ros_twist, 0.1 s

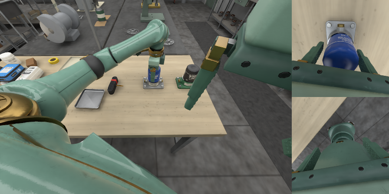R 284 -34 335, 0 0 -100, 0 -100 0, 110. L 577 234 76, 0 0 -100, 94 35 0, 83. Base. Camera 174 39 461, 51 31 -80, 52 -85 0

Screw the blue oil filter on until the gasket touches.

right_twist: {linear: {x: 0.000, y: 0.000, z: 0.000}, angular: {x: 0.00, y: 0.00, z: 0.00}}
right_gripper: {position: 0.110}
left_twist: {linear: {x: 0.000, y: 0.010, z: -0.007}, angular: {x: 0.00, y: 0.01, z: 0.33}}
left_gripper: {position: 0.083}
cmd_vel: {linear: {x: 0.000, y: 0.000}, angular: {z: 0.00}}
